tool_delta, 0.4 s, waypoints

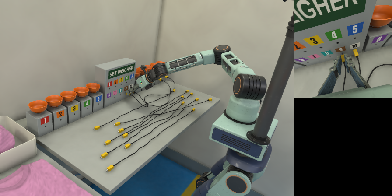R -35 631 1418, -58 71 41, 58 0 82, 13. Camera 1518, 5 42 90, 99 -11 0

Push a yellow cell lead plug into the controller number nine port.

R517499518500501500487
